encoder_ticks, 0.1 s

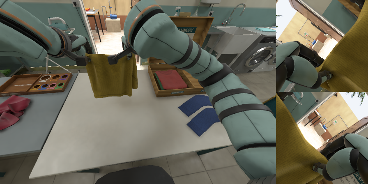R joints 92 39 -41 118 88 -133 110, 522 -31 1137, 40 0 -92, 90 20 39, 2, tips 14 35 103, 18 50 105, 5 50 105. L joints 143 72 -109 126 79 -67 102, 524 118 1137, 40 0 -92, -89 22 -39, 2, tips 15 -35 103, 18 -51 106, 6 -50 105. Torso joints 196. Base. Head -9 37. Camera 175 -13 1314, 66 -12 -74, -15 -99 3
3092,2489,1585,3386,3045,537,3299,2,14,35,103,18,50,105,5,50,105,3678,2866,807,3479,2944,1290,3213,2,15,-35,103,18,-51,106,6,-50,105,196,0,0,2048,1950,2472

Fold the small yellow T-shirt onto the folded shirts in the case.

3094,2487,1589,3382,3033,542,3289,0,19,69,80,16,23,91,4,35,97,3679,2868,809,3481,2932,1285,3220,0,19,-69,80,16,-22,90,4,-35,97,196,0,0,2048,1949,2472
